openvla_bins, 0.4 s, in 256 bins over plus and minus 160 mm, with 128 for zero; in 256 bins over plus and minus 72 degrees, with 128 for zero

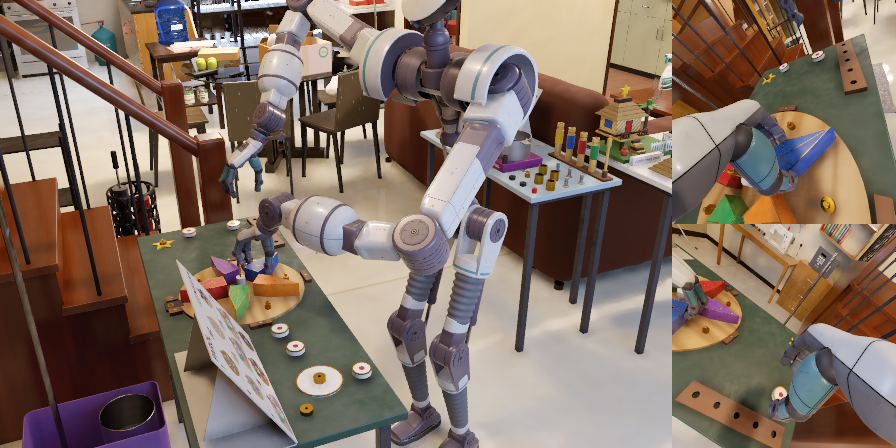R -304 -116 2234, 4 90 43, -89 23 -40, 66, tips 21 15 154, 30 101 155, 6 101 154. L -235 126 1995, 4 90 43, 84 21 -51, 47, tips 22 -23 153, 30 -90 155, 6 -90 154. Camera 1819, -3 -90 -43

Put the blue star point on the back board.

128 128 128 128 128 128 142 128 128 128 128 128 128 128 128 128 128 129 128 128 128 128 112 127 139 130 128 121 130 128 122 129
